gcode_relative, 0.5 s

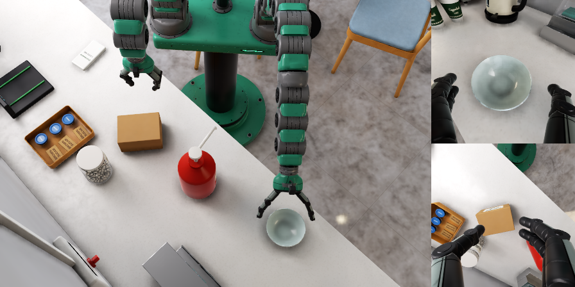R 559 -214 1161, 0 0 -100, 0 100 0, 58, tips 0 -40 146, 12 35 147, -12 35 147. L 908 271 975, 76 4 -65, 5 -100 0, 126, tips 0 84 140, 12 -83 141, -12 -83 141. Camera 1332 80 2393, -42 -3 -91, -8 100 0

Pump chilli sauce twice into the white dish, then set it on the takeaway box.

T1 G91 G1 X0.0 Y0.1 Z0.0 A0.0 B0.0 C0.0 S44.1
T1 M100 (thumb) 0.0 7.0 0.0
T1 M100 (index) 0.0 -1.3 0.0
T1 M100 (middle) 0.0 -1.3 0.0
T2 G91 G1 X35.0 Y3.4 Z-29.3
T2 M100 (thumb) 0.0 -5.0 3.0
T2 M100 (index) 0.0 7.0 4.3
T2 M100 (middle) 0.0 7.0 4.3
